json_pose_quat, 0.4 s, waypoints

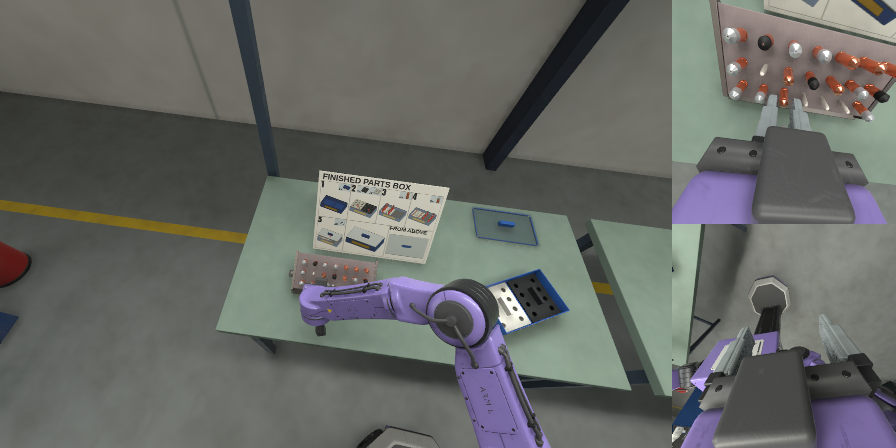R 353 -235 1441, 0 0 -100, 0 -100 0, 94. L 57 778 941, 33 38 -86, 76 -65 0, 21. Base. Camera -107 539 1795, 33 41 -85, 83 -56 5
{"right": {"position": [0.353, -0.235, 1.441], "rotation": [0.000, -1.000, 0.000, 0.000], "gripper": 0.094}, "left": {"position": [0.057, 0.778, 0.941], "rotation": [0.109, -0.877, -0.403, -0.237], "gripper": 0.021}, "base": [0.000, 0.000, 0.000]}

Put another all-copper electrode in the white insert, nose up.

{"left": {"position": [0.064, 0.787, 0.923], "rotation": [0.110, -0.877, -0.403, -0.237]}}
